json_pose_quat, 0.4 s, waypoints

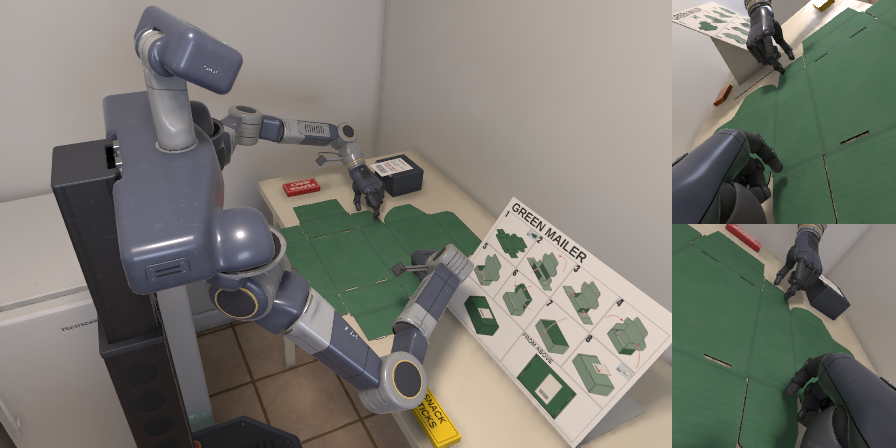R 539 -17 16, 6 17 -98, 28 94 18, 42, tips 14 8 119, 15 86 120, 6 44 75, -10 40 67, -21 39 60. L 551 306 17, 4 -17 -98, -22 96 -18, 43, tips 15 -8 119, 15 -86 120, 6 -44 75, -10 -41 66, -21 -39 60. Base. Camera -25 -803 881, 32 74 -59, 92 -38 2
{"right": {"position": [0.539, -0.017, 0.016], "rotation": [0.015, 0.144, 0.986, 0.089], "gripper": 0.042, "thumb": [0.014, 0.008, 0.119], "index": [0.015, 0.086, 0.120], "middle": [0.006, 0.044, 0.075], "ring": [-0.010, 0.040, 0.067], "little": [-0.021, 0.039, 0.060]}, "left": {"position": [0.551, 0.306, 0.017], "rotation": [0.012, -0.113, 0.990, -0.087], "gripper": 0.043, "thumb": [0.015, -0.008, 0.119], "index": [0.015, -0.086, 0.120], "middle": [0.006, -0.044, 0.075], "ring": [-0.010, -0.041, 0.066], "little": [-0.021, -0.039, 0.060]}, "base": [0.000, 0.000, 0.000]}

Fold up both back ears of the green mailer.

{"right": {"position": [0.540, -0.012, 0.013], "rotation": [0.014, 0.143, 0.986, 0.089], "gripper": 0.044, "thumb": [0.015, 0.007, 0.120], "middle": [0.006, 0.043, 0.074], "ring": [-0.011, 0.040, 0.066]}, "left": {"position": [0.551, 0.301, 0.013], "rotation": [0.010, -0.113, 0.990, -0.088], "gripper": 0.044, "thumb": [0.015, -0.007, 0.119], "middle": [0.006, -0.043, 0.074], "ring": [-0.010, -0.040, 0.066], "little": [-0.021, -0.040, 0.060]}}
